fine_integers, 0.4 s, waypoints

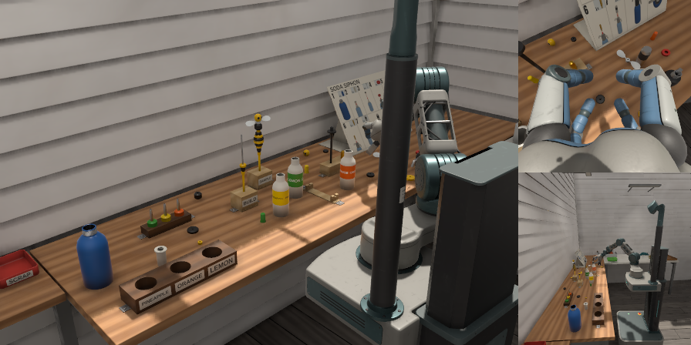R 566 -535 142, 65 -41 -64, -76 -35 -55, 60, tips 0 -39 158, 39 0 157, 0 39 157, -40 0 158. Base. Camera -640 900 859, 73 -54 -41, -61 -80 -3
56612,-53480,14200,-21511,17303,-12819,5988,0,-3943,15765,3941,0,15732,0,3945,15744,-3960,0,15759,0,0,0

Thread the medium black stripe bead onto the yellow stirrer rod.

59753,-53787,8038,-21240,18034,-12935,6004,0,-3902,15757,3948,0,15726,0,3955,15738,-3971,0,15753,3,0,-1
